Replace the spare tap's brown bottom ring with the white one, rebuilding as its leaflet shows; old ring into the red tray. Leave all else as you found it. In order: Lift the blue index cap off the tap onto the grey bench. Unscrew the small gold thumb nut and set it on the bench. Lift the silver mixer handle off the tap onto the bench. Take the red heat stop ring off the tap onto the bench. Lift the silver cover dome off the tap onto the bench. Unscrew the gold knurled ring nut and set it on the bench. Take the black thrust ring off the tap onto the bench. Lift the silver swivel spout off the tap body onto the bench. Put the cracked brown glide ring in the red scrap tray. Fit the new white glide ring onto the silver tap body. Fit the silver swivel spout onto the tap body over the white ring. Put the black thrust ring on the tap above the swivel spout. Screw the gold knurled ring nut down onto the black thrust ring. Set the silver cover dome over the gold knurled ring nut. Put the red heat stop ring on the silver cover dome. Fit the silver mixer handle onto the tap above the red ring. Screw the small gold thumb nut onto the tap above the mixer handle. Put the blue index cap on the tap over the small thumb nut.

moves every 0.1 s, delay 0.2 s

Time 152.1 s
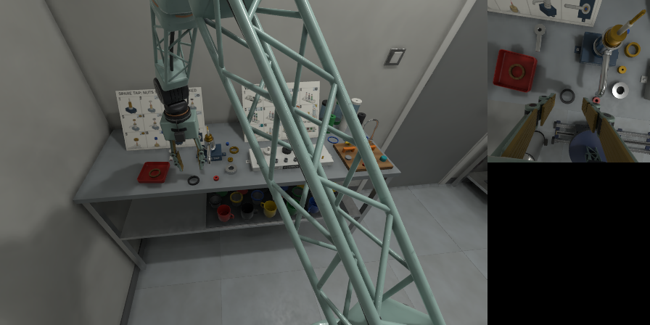C544 R444661412501600501599499511072e488488344

R501521500
R500509500
R500503500
hold
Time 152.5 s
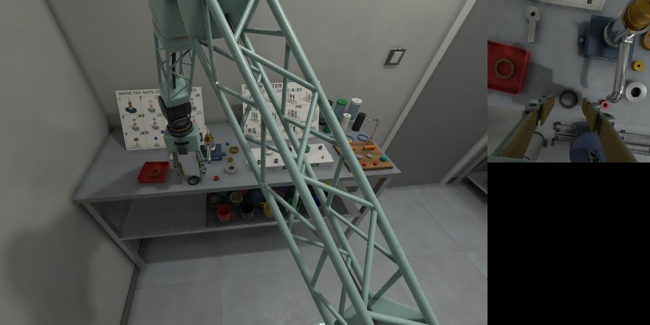C544 R444673411500600500599500511072e484496350

hold
R500504500
R500508500
R500510500
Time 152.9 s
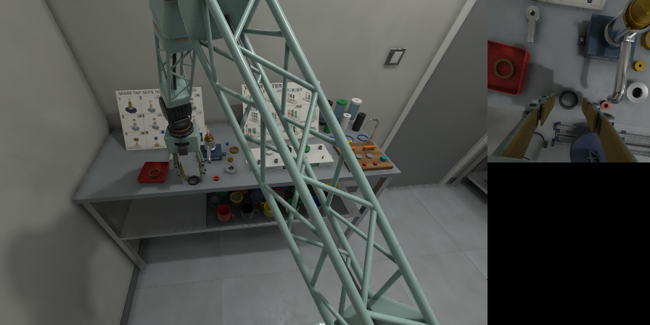C544 R444674411500600500599500511072e484496350

R500507500
R500503500500500500500
hold
R500500501500500500460
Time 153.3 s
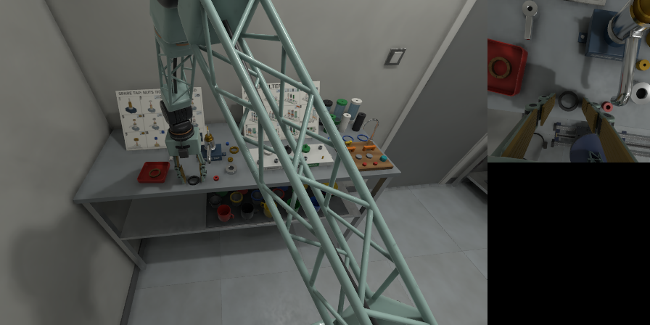C544 R444677411500600500599500511072e483498352

R500500501500500500460
R500500500500500500460
R500500499500500500460
R500500500500500500490
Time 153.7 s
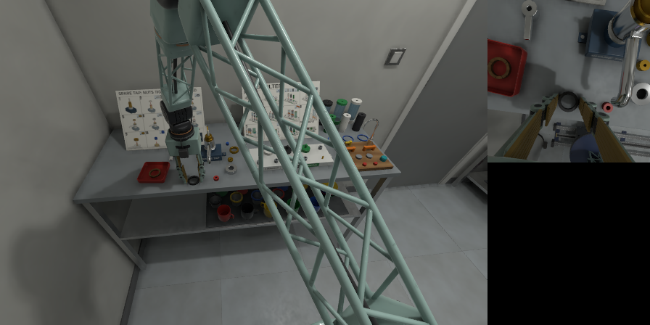C544 R444677411500600500599500511053e483498352

R500500500500500500490
R500500500500500500490
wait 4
R500489501
R500477501
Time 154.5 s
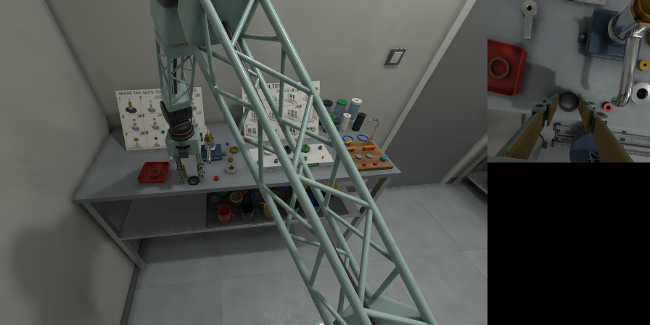C544 R444677411500600500599500511052e483498352

R502462504
R503455509
R505451516
R507452521
